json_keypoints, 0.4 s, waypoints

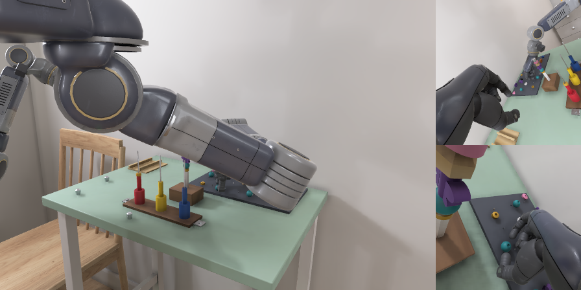R 572 -125 15, 2 1 -100, 81 59 2, 16, tips 17 25 106, 17 68 107, 7 44 74, -10 40 66, -21 39 59. L 399 184 242, 25 -36 -90, -51 74 -44, 14, tips 15 -27 125, 15 -68 126, 6 -44 74, -10 -40 66, -22 -39 60. Base. Camera -215 -558 391, 84 47 -26, 49 -87 2
{"right": {"points": [570.3, -126.7, 134.7, 558.0, -135.7, 14.3, 586.9, -114.5, 15.1], "thumb": [16.8, 25.2, 106.0], "index": [17.1, 68.3, 107.4], "middle": [6.5, 43.8, 73.7], "ring": [-9.8, 39.8, 66.0], "little": [-21.2, 38.8, 59.2]}, "left": {"points": [369.2, 226.7, 350.0, 390.7, 196.4, 234.6, 408.2, 171.2, 249.5], "thumb": [15.2, -26.6, 124.7], "index": [15.1, -67.7, 125.5], "middle": [6.2, -43.6, 73.7], "ring": [-9.8, -40.1, 66.2], "little": [-21.6, -39.0, 59.7]}, "base": [0.0, 0.0, 0.000]}

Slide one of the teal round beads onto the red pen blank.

{"right": {"points": [570.1, -126.9, 126.7, 558.0, -135.6, 6.3, 586.9, -114.6, 7.2], "thumb": [16.8, 25.3, 106.0], "index": [17.3, 68.3, 107.2], "middle": [6.6, 43.8, 73.5], "ring": [-9.9, 39.9, 66.2], "little": [-20.9, 38.8, 59.2]}, "left": {"points": [369.5, 227.2, 349.9, 390.5, 196.9, 234.4, 408.2, 171.4, 249.5], "thumb": [14.5, -25.9, 123.7], "index": [14.9, -67.3, 125.4], "middle": [6.1, -43.0, 73.8], "ring": [-9.8, -39.9, 65.9], "little": [-21.6, -38.8, 58.9]}, "base": [-0.3, 0.0, 0.000]}
